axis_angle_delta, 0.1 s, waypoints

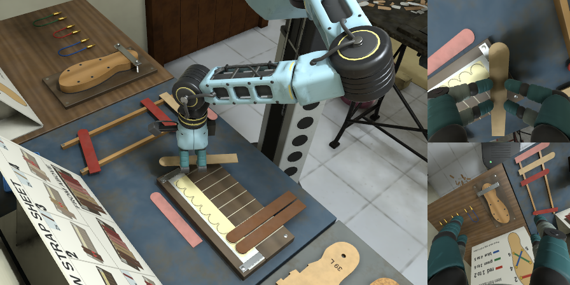R 489 -27 1149, 0 0 -100, 0 100 0, 112, tips 19 -66 131, 19 66 131, -19 66 131, -19 -66 131. L 333 369 868, 1 0 -100, -11 -99 0, 14, tips 19 15 109, 19 -15 109, -19 -15 109, -19 15 109. Base. Camera 475 974 1590, -21 -66 -72, -97 24 6

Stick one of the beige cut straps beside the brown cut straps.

right position: 0.0 0.0 0.0; rotation: -0.57 -0.82 -0.06 0.1
left position: -6.9 11.3 -1.0; rotation: 0.01 0.00 1.00 25.8; gripper: 0.0; thumb: 0.0 -0.7 -0.4; index: 0.0 1.0 -0.7; middle: 0.0 1.0 -0.7; ring: 0.0 -1.0 -0.7
base: 0.0 0.0 -0.1
